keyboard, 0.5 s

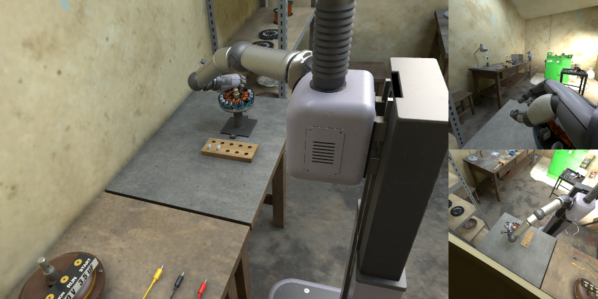R 1 629 1250, 42 57 71, 91 -23 -35, 8, tips 13 25 104, 13 54 105, 6 36 62, -8 34 54. Base. Camera 1586, -7 61 79, 99 11 0

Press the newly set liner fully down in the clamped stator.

> a7 r29 s13 ring 0 0 1
